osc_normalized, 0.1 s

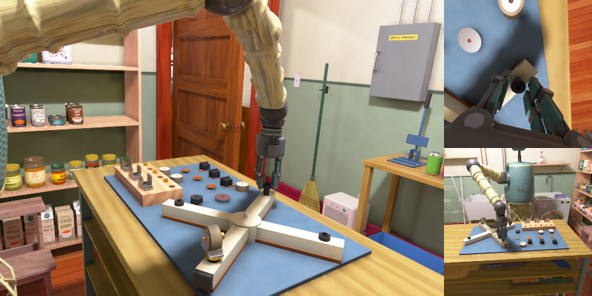R 865 -195 100, 0 0 -100, 87 -50 0, 35. Base. Camera 205 -921 449, 54 81 -25, 84 -54 5

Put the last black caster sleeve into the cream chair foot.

[0.001, -0.001, 0.019, 0.000, 0.000, 0.000, 0.38, 0.000, 0.000, 0.000]
